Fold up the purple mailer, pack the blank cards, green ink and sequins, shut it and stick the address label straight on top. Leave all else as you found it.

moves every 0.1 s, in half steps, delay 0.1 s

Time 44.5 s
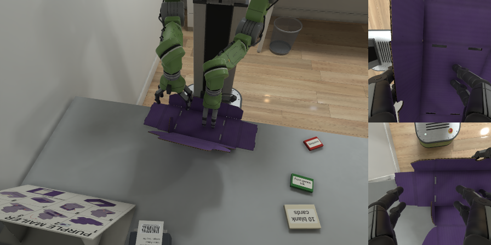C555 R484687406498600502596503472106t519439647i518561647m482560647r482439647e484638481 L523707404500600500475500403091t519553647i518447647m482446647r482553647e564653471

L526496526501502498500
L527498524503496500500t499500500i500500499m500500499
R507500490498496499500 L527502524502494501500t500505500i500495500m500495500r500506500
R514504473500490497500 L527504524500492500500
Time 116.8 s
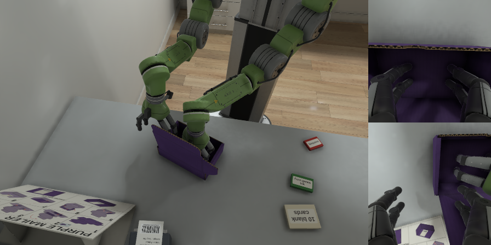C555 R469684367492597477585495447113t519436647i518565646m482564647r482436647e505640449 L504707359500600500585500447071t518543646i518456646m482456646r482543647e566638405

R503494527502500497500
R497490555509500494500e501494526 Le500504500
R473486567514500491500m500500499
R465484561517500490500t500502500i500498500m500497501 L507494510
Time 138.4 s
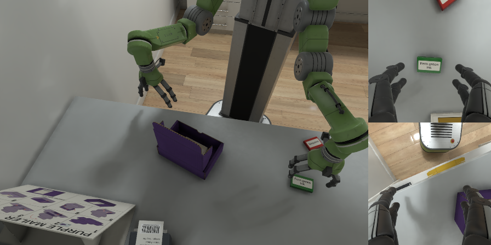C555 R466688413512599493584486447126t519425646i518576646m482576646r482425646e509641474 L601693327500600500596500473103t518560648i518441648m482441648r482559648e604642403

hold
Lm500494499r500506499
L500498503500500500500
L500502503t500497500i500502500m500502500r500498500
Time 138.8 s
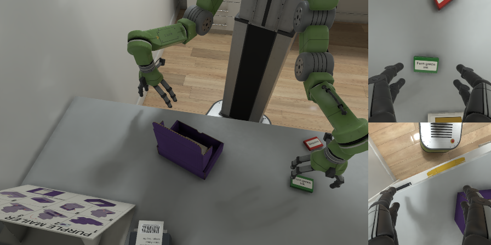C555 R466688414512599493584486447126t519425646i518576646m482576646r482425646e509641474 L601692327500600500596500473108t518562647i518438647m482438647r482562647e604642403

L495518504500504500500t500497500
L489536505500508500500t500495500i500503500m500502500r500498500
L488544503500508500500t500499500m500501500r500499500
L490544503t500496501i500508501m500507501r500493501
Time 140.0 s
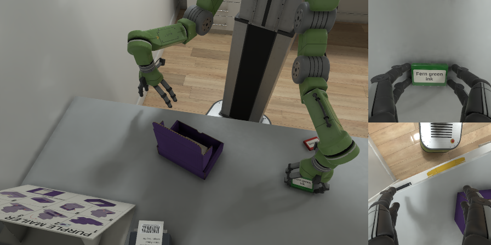C555 R466688414512599493584486447126t519425646i518576646m482576646r482425646e509641474 L598708328500600500595500468081t518551647i518454647m482453647r482547647e603647405

Li500501499m500501499r500498499
Li500501500m500501500r500500499
Lt500494500i500508500m500508500r500493500
Lt500497500i500501500m500502500r500499500
Lt500496500i500505500m500505500r500494500
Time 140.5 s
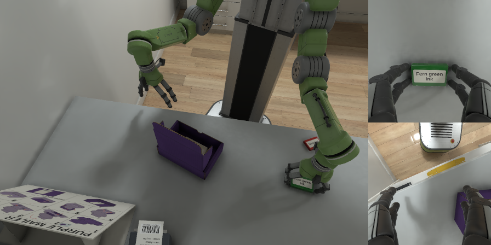C555 R466688414512599493584486447126t519425646i518576646m482576646r482425646e509641474 L598708328500600500595500468082t518550647i518452647m482452647r482548646e603647405

Lt500492499i500511499m500511499r500488499
Lt500497500i500501500m500501500r500499500
Li500505500m500505500r500494500
Lt500498500i500504500m500504500r500496500
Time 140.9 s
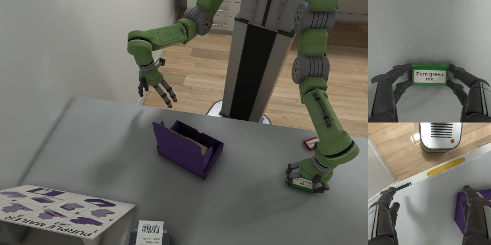C555 R466688414512599493584486447126t519425646i518576646m482576646r482425646e509641474 L598708328500600500595500468073t518545647i518456647m482456647r482544646e603647405

Lt500491499i500513499m500513499r500488499
Lt500486498i500520497m500520497r500480497
Lt500484498i500523496m500523496r500476497
hold
Lm500522497
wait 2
L500494503
L500476503
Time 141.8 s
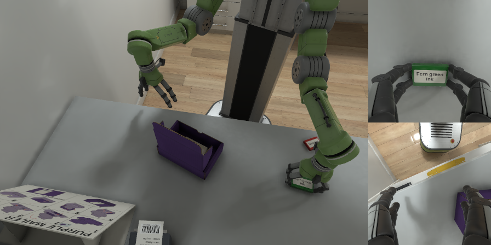C555 R466688414512599493584486447126t519425646i518576646m482576646r482425646e509641474 L598707328500600500595500468069t518544646i518458646m482458646r482543646e603647405

L502456501
L502446501
L500450503
L499470502
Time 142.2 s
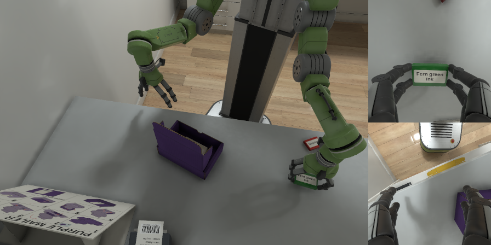C555 R466688414512599493584486447126t519425646i518576646m482576646r482425646e509641474 L598699328500600499595500468069t518544646i518458646m482458646r482543646e603645405

hold
L500498500
hold
hold
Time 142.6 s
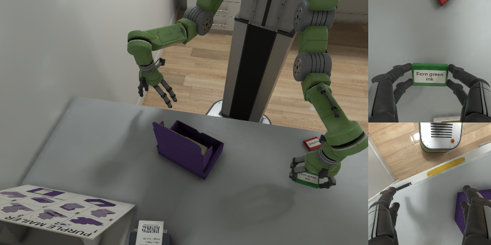C555 R466688414512599493584486447126t519425646i518576646m482576646r482425646e509641474 L598696328500600500595500468069t518544646i518458646m482458646r482543646e603643404

hold
hold
L499498504
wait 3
L489458505500502500500
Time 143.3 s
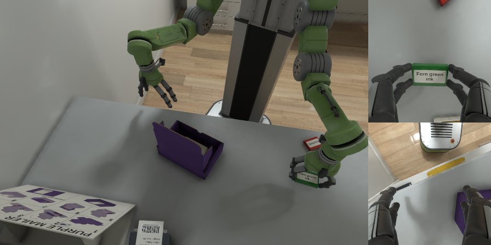C555 R466688414512599493584486447126t519425646i518576646m482576646r482425646e509641474 L598696328500600500595500468069t518544646i518458646m482458646r482543646e603643404

L472424512500504500500
L443440523500508500500
L416474533502510501500
L404492536502512501500
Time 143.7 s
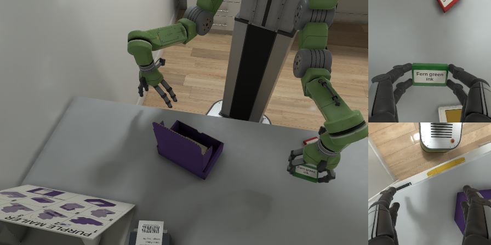C555 R466688414512599493584486447126t519425646i518576646m482576646r482425646e509641474 L591686330500600499593500465069t518544646i518458646m482458646r482543646e601640405

L402498535502514501500
L402500535502514501500
L402500535500512500500e471500506
L404498536500512500500e470500503
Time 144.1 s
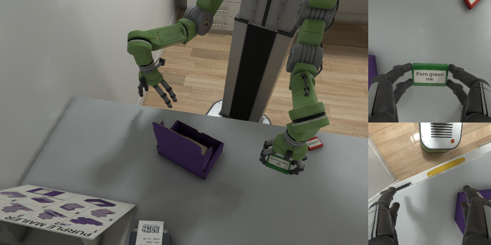C555 R466688414512599493584486447126t519425646i518576646m482576646r482425646e509641474 L567685338501600500589499455069t518543646i518458646m482458646r482543646e594639409

L404498539500512503500e470496500
L406498543500508503500e472494504
L409498547502506501500e471494506
L412498549e471494506
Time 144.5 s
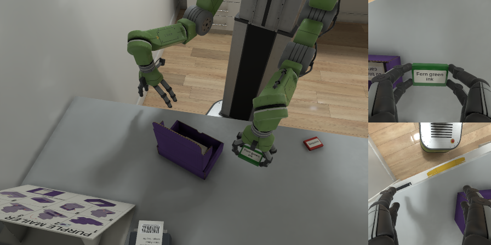C555 R466688414512599493584486447126t519425646i518576646m482576646r482425646e510641474 L548685345501600500586499449069t518543646i518458646m482458646r482543646e589638409

L414500553e470496508
L414498556
L416498557
L415498555
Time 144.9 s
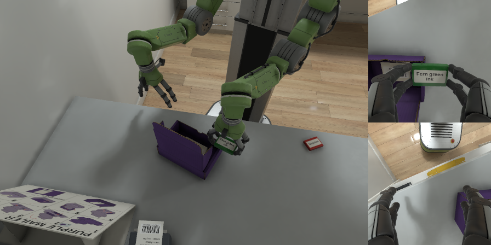C555 R466688414512599493584486447126t519425646i518576646m482576646r482425646e509641474 L529685357501600500585499447069t518543646i518458646m482458646r482543646e581637411

L415502549
L413512523
L416528496
L440556483
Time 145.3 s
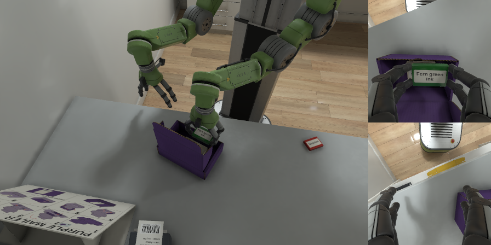C555 R466688414512599493584486447126t519425646i518576646m482576646r482425646e510641474 L509686366501600500585499447069t518543646i518458646m482458646r482543646e571634410

L469576485
L491566491
L501542496
L506520499
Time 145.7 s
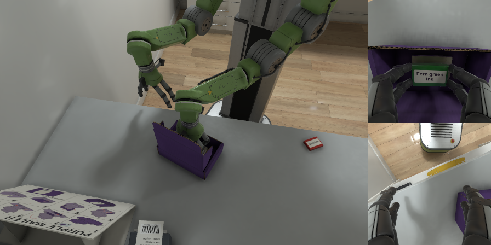C555 R466688414512599493584486447126t519425646i518576646m482576646r482425646e510641474 L500700363502600501585499447069t518543646i518458646m482458646r482543646e563634406

hold
hold
L501498498499500502500
hold
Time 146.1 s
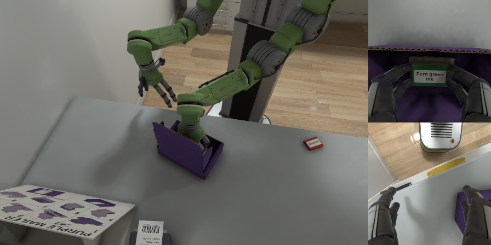C555 R466688414512599493584486447126t519425646i518576646m482576646r482425646e510641474 L500703363500600500585500447069t518543646i518458646m482458646r482543646e564635406

L502498501t500486499i500521497m500521497r500478497
Lt500490499i500516498m500516498r500484498
Lt500496500i500505500m500505500r500494500
Lt500501500i500499500m500499500r500501500
Lt500501500i500499500m500499500r500501500
hold
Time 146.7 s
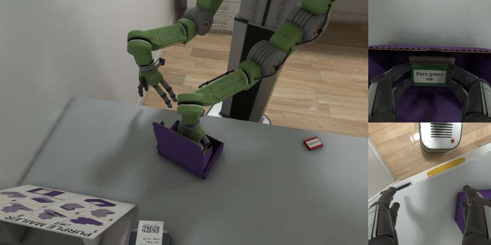C555 R466688414512599493584486447126t519425646i518576646m482576646r482425646e510641474 L500703363500600500585500447073t518545646i518456646m482456646r482545646e564636407

Lt500501500i500499500m500499500r500501500
Lt500504500i500496500m500496500r500504500
Lt500505500i500494500m500495500r500505500
Lt500502500i500496500r500503500
Lm500498500
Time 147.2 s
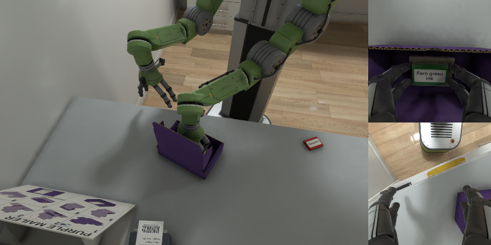C555 R466688414512599493584486447126t519425646i518576646m482576646r482425646e510641474 L500703363500600500585500447082t518549646i518452647m482452646r482549646e564636407

Lt500501500i500498500m500498500r500502500
Lt500503500i500496500m500496500r500503500
hold
Lt500502500i500498500m500498500
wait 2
L502490501
L503452502
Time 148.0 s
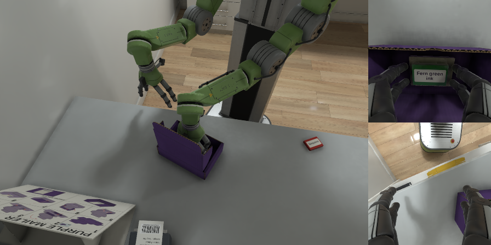C555 R466688414512599493584486447126t519425646i518576646m482576646r482425646e510641474 L500703363500600500585500447088t518552647i518448647m482448646r482552646e564636407

L511414505
L541418518
L574442524
L592470500e560514519
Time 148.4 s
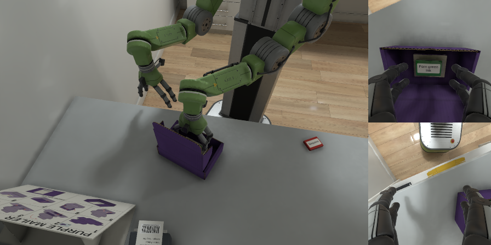C555 R466688414512599493584486447126t519425646i518576646m482576646r482425646e510641474 L503689365499600500585500447088t518552647i518448647m482448646r482552646e567633409

L597488469e552514503
L597498449e545512496
L594500442t500498500i500501500m500501500r500499500e539508491
L594500442e534508490
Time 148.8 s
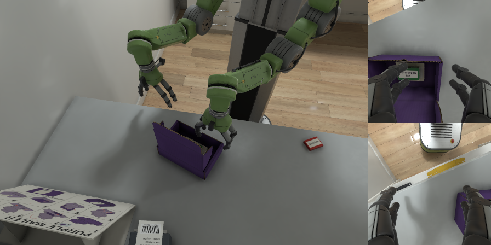C555 R466688414512599493584486447126t519425646i518576646m482576646r482425646e509641474 L526685358499600500585501447088t518552647i518448647m482448646r482552646e582637411

L595500448t500499500e534508490
L601502460500506497500i500501500m500501500e537510500
L605502475498512499500e540514510
L606506498498516499500e544520527
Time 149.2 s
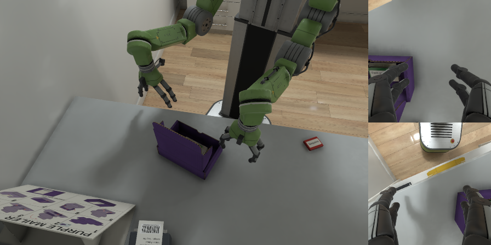C555 R466688414512599493584486447126t519425646i518576646m482576646r482425646e509641474 L544685349499600500584501446086t518551647i518448647m482448646r482551646e588638411

L605508520500522497500t500498500i500503500m500503500r500497500
L605510530500526497500t500497500i500505500m500505500r500495500
L604510534501526498500t500493500i500511500m500511500r500488500
L604512534501526498500t501500500i500499500m500499500r500500501
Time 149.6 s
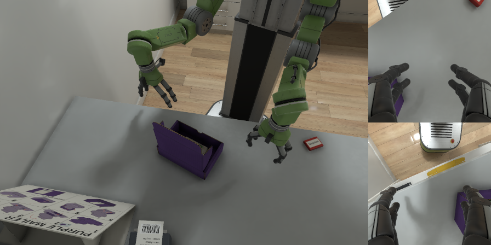C555 R466688414512599493584486447126t519425646i518576646m482576646r482425646e509641474 L568687351499600500574500433082t518549647i518451647m482451646r482549646e598643420

L602510533500526497500t500502500i500497500m500497500r500503500
L604510534500526497500
L604512534501526498500
L604512534501526498500
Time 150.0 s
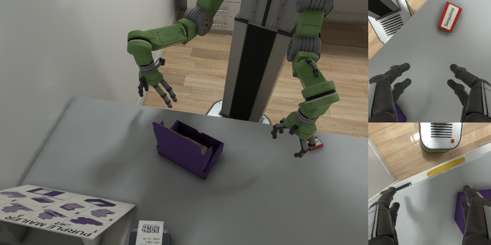C555 R466688414512599493584486447126t519425646i518576646m482576646r482425646e509641474 L590689358499600500560500420081t519549647i518452647m482452646r482548647e605646431

L604510534500526497500t500499500i500501500m500501500
L604510534500526497500
L596510531500524497500r500499500
L559506521501516498500
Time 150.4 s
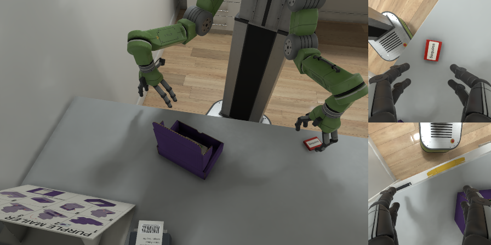C555 R466688414512599493584486447126t519425646i518576646m482576646r482425646e509641474 L613691365499600500543500410081t518549647i518452647m482452646r482549646e605649439

L521502508
hold
hold
hold
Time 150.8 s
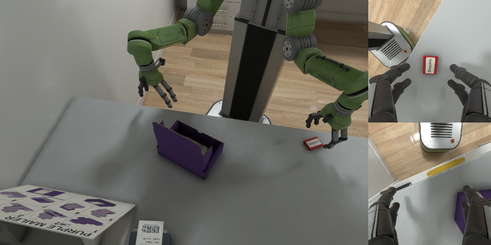C555 R466688414512599493584486447126t519425646i518576646m482576646r482425646e509641474 L621692368499600500536501407080t518548647i518452647m482452646r482548646e604650440

hold
L500520500498504499500i500501500m500501500r500498500e498500506
L498540499498506499500t500496500i500507500m500507500r500493500
L498546499498506499500t500498500i500502500m500502500r500498500
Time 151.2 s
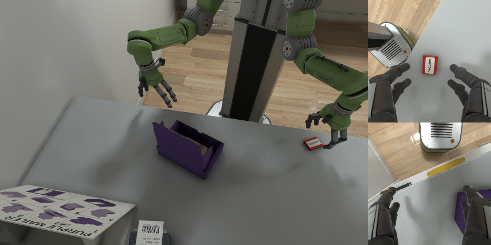C555 R466688414512599493584486447126t519425646i518576646m482576646r482425646e509641474 L621694368500600500535500406080t518548647i518452647m482452646r482548646e604650440

L498544499t500496500i500505500m500505500r500495500
L500544500t500496500i500504500m500504500r500496500
L500540503500502500500
L500524503t500499500i500502500m500502500
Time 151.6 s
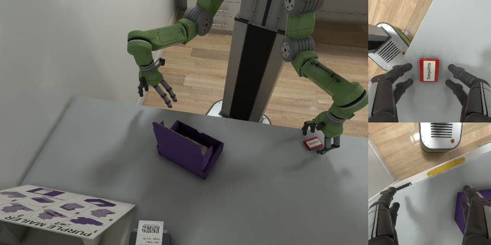C555 R466688414512599493584486447126t519425646i518576646m482576646r482425646e509641474 L620705367501600500532500405070t518544647i518458647m482458646r482542646e604653442

Lt500495500i500508500m500508500r500492500
Lt500498500i500501500m500501500r500499500
Lt500496500i500505500m500505500r500495500
Lt500491499i500512498m500512498r500488498
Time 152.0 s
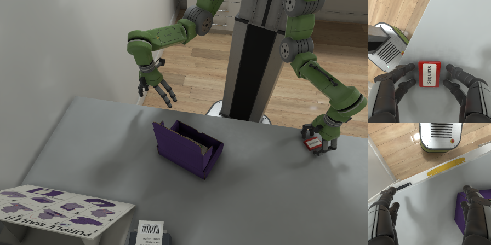C555 R466688414512599493584486447126t519425646i518576646m482576646r482425646e509641474 L620708367501600500532500405061t518540647i518463647m482463647r482537646e604654442

Lt500499500i500502500m500502500r500498500
Lt500499500i500497500m500497500r500503500
Li500494501m500494501r500506501
hold
